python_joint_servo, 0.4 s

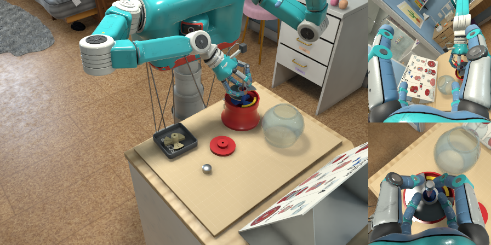R joints 88 61 -76 126 -117 47 1, 467 -67 154, 47 55 -69, 24 -83 -51, 35, tips 0 -20 120, 16 0 119, 0 28 122, -28 0 122. L joints 57 31 12 133 -95 80 -76, 375 118 410, 35 -93 -7, -94 -35 0, 126, tips 0 73 123, 73 0 123, 0 -73 123, -73 0 123. Torso joints 377. Camera 1170 -707 863, -64 37 -68, 53 85 -4
right.servo_j([1.540, 1.071, -1.319, 2.193, -2.034, 0.825, 0.025])
right.gripper.move(0.035)
right.move_thumb(0.000, -0.020, 0.120)
right.move_index(0.016, 0.000, 0.119)
right.move_middle(0.000, 0.028, 0.122)
right.move_ring(-0.028, 0.000, 0.122)
left.servo_j([0.991, 0.540, 0.205, 2.313, -1.666, 1.401, -1.332])
left.gripper.move(0.126)
left.move_thumb(0.000, 0.073, 0.123)
left.move_index(0.073, 0.000, 0.123)
left.move_middle(0.000, -0.073, 0.123)
left.move_ring(-0.073, 0.000, 0.123)
torso.move(0.377)

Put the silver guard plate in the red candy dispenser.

right.servo_j([1.503, 1.057, -1.328, 2.195, -2.088, 0.819, 0.043])
right.gripper.move(0.019)
right.move_index(0.015, 0.000, 0.118)
right.move_middle(0.000, 0.015, 0.118)
right.move_ring(-0.015, 0.000, 0.118)
